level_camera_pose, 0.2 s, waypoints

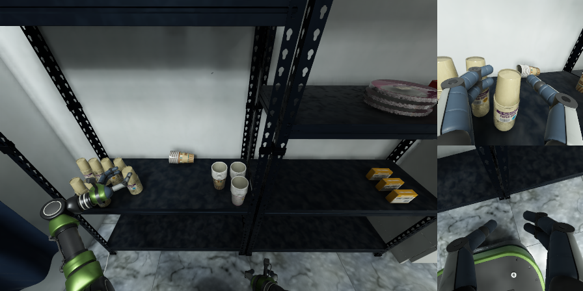R 173 845 214, 12 84 52, 98 -3 -18, 44, tips 0 -31 145, 12 30 146, -12 31 146. L -433 559 511, 34 2 94, 94 -1 -34, 56, tips 0 37 145, 12 -36 147, -12 -36 146. Base. Head 0 38. Camera 1277, 0 62 79, 100 0 0
R543711304512584552598497482044t500500500i500500500m500500500 L392640378534502594594499466056t500500500i500500500m500500500 B500500500 E500500

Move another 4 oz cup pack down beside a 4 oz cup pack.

Ri500499500 L393627372533502595595499467066t500505500i500496500m500496500
